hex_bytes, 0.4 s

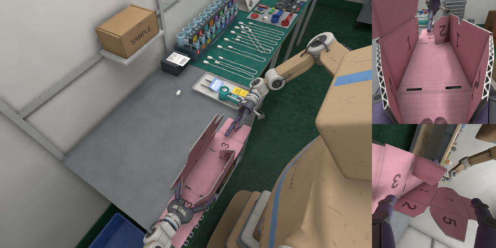R 142 749 495, -56 17 -81, 22 -91 -35, 126, tips 0 -74 146, 0 74 147. L -16 822 276, 52 34 78, 83 2 -56, 123, tips 0 70 147, 0 -70 147. Base. Camera 1644, -6 81 58, 100 7 0

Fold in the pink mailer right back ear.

71A7169287F180D47C0008008008008008008007F97F57FD800800800240800800800800800800800800800
